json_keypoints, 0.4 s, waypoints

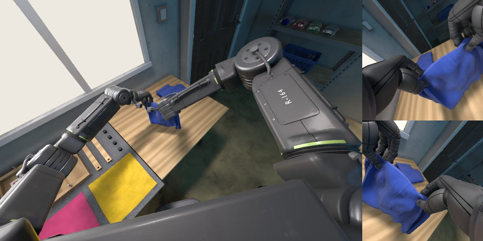R 562 -50 231, 16 3 -99, 92 -36 13, 2, tips 15 37 102, 17 52 106, 3 50 105, -11 45 102, -23 46 92. L 623 55 232, 4 -18 -98, -80 58 -14, 1, tips 14 -36 102, 16 -51 105, 4 -49 105, -11 -43 101, -23 -46 92. Base. Head -11 54. Camera 127 -14 746, 57 -12 -81, -20 -98 0
{"right": {"points": [543.0, -54.1, 349.8, 551.6, -46.3, 229.9, 571.7, -54.2, 232.8], "thumb": [14.7, 36.6, 102.2], "index": [17.1, 52.1, 105.7], "middle": [3.3, 49.9, 105.2], "ring": [-11.1, 44.8, 102.0], "little": [-23.1, 45.7, 91.7]}, "left": {"points": [619.0, 77.4, 349.8, 614.8, 61.4, 230.5, 631.9, 49.0, 233.5], "thumb": [14.1, -36.0, 102.2], "index": [16.5, -50.9, 105.3], "middle": [4.3, -49.1, 104.8], "ring": [-10.5, -43.5, 100.5], "little": [-22.8, -45.8, 92.1]}, "base": [0.0, 0.0, 0.000], "head": [-0.199, 0.942]}

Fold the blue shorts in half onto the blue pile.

{"right": {"points": [560.7, -60.0, 349.6, 577.7, -54.0, 230.6, 597.1, -57.8, 234.8], "thumb": [18.5, 68.4, 80.3], "index": [16.2, 28.4, 94.6], "middle": [3.5, 38.9, 99.5], "ring": [-10.7, 44.7, 102.3], "little": [-23.0, 46.1, 91.8]}, "left": {"points": [612.6, 83.9, 349.3, 620.9, 64.1, 230.8, 638.5, 55.6, 235.1], "thumb": [18.6, -68.5, 80.4], "index": [16.7, -27.5, 94.3], "middle": [3.9, -38.5, 99.7], "ring": [-10.2, -41.3, 99.5], "little": [-22.7, -45.8, 92.1]}, "base": [0.1, -0.1, 0.000]}
